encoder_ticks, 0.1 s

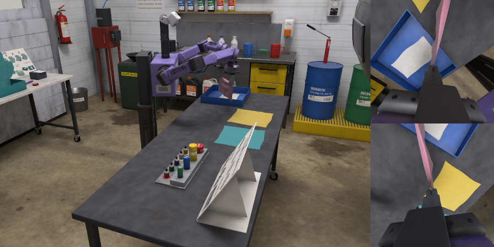R joints 121 36 72 91 -30 -111 -22, 521 -152 217, 0 0 -100, 95 32 0, 3. L joints 112 26 87 97 -31 -115 38, 458 38 218, 0 -1 -100, -95 -32 0, 3. Torso joints 674. Base. Camera 331 -2223 817, -6 91 -40, 100 6 -2
3421,2463,2868,3086,1707,791,1801,3,3320,2340,3042,3147,1693,735,2481,3,674,0,0,2048

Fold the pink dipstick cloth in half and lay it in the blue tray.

3456,2425,2855,3139,1724,834,1933,5,3309,2434,3057,3213,1703,696,2407,6,674,0,0,2048
